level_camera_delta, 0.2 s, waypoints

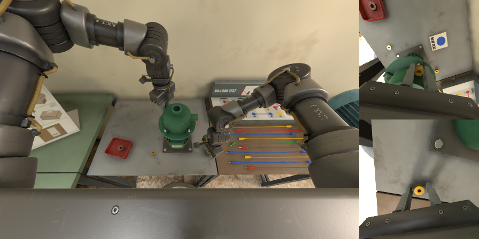R 161 650 235, 0 100 0, -42 0 91, 36. L -69 436 377, 0 100 0, 57 0 82, 22. Base. Head 0 55. Camera 667, 0 82 57, 100 0 0

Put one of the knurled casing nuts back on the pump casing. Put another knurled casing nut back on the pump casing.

R500500500500500500466 L500500500500500500478 B500500500
